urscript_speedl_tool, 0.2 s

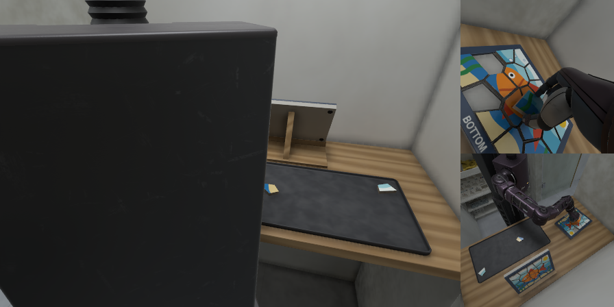R -298 422 817, 0 100 1, -28 -1 96, 21, tips 13 16 104, 13 62 105, 6 38 53, -9 35 47, -18 35 43. Base. Camera 1307, 0 50 87, 100 0 0

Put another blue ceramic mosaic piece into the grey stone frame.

speedl(in_tool([0.246, 0.097, 0.008, 0.00, -0.02, 0.52]), a=5)
rq_move(235)
set_thumb([0.000, 0.000, 0.000])
set_index([0.000, 0.000, 0.000])
set_middle([0.000, 0.000, 0.000])
set_ring([0.000, 0.000, 0.000])
set_little([0.000, 0.000, 0.000])
set_base([0.000, 0.000, 0.00])
